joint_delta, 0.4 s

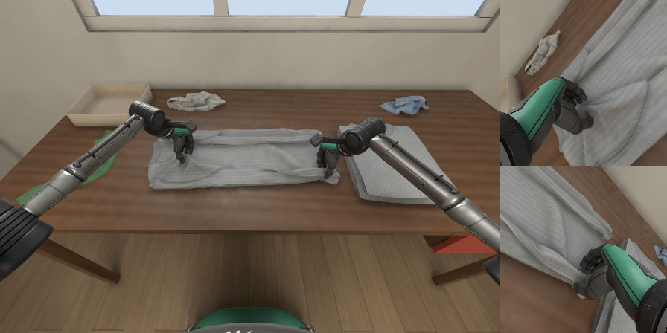R joints 37 42 -40 93 39 -71 30, 539 -240 832, -17 -1 -98, 98 4 -17, 37, tips 15 21 124, 21 73 125, 4 72 125, -12 70 121, -28 73 109. L joints 50 34 -46 75 45 -66 15, 600 219 838, -16 4 -99, -96 21 17, 38, tips 15 -20 124, 21 -73 125, 4 -73 125, -12 -72 122, -28 -73 110. Torso joints 292. Base. Head 0 45. Camera 114 0 1343, 65 0 -76, 0 -100 0

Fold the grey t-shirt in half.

R502500501501502496500499t500500500i500499500m500501500r500502500l500501500 L503500501500501496499497t500499500i500501500m500501500r500500500l500498500
